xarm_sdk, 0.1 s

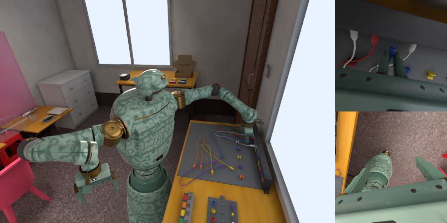R 298 -427 259, 0 1 -100, -36 -93 -1, 110. L 479 526 47, 7 4 -100, 49 -87 0, 12. Base. Camera 825 -556 860, -63 61 -48, 71 70 -5
right.set_servo_cartesian([297.8, -426.9, 258.6, -179.7, 0.4, -21.0])
right.set_gripper_position(850)
left.set_servo_cartesian([478.6, 526.4, 46.6, 179.9, -4.4, 29.7])
left.set_gripper_position(89)
base.move(0.0, 0.0, 0.0)

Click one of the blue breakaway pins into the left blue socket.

right.set_servo_cartesian([297.7, -427.0, 258.8, -179.7, 0.4, -21.0])
left.set_servo_cartesian([483.2, 526.9, 44.1, 180.0, -4.4, 30.2])
left.set_gripper_position(0)
